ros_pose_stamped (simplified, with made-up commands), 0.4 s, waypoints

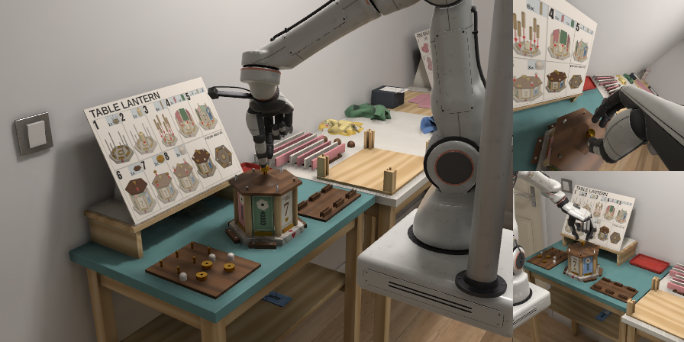R 544 12 214, 0 -6 -100, 54 -84 5, 33, tips 21 40 176, 34 94 178, 8 95 178, -14 57 92, -31 54 83. Base. Camera -338 1160 720, 58 -73 -35, -79 -61 -3
pose: {position: {x: 0.5445, y: 0.0123, z: 0.2136}, orientation: {x: 0.960, y: 0.279, z: -0.008, w: 0.029}}
gripper: {position: 0.0329}
thumb: {thumb_x: 0.0208, thumb_y: 0.0399, thumb_z: 0.1761}
index: {index_x: 0.0336, index_y: 0.0937, index_z: 0.1777}
middle: {middle_x: 0.0083, middle_y: 0.0945, middle_z: 0.1777}
ring: {ring_x: -0.0139, ring_y: 0.0572, ring_z: 0.0916}
little: {little_x: -0.0305, little_y: 0.0542, little_z: 0.0834}
base: {forward: 0.0000, left: 0.0000, turn_left: 0.000}

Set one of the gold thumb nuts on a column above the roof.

pose: {position: {x: 0.5446, y: 0.0122, z: 0.2176}, orientation: {x: 0.959, y: 0.282, z: -0.010, w: 0.026}}
gripper: {position: 0.0359}
thumb: {thumb_x: 0.0213, thumb_y: 0.0356, thumb_z: 0.1771}
index: {index_x: 0.0331, index_y: 0.0982, index_z: 0.1792}
middle: {middle_x: 0.0088, middle_y: 0.0920, middle_z: 0.1762}
ring: {ring_x: -0.0139, ring_y: 0.0574, ring_z: 0.0935}
little: {little_x: -0.0295, little_y: 0.0552, little_z: 0.0844}
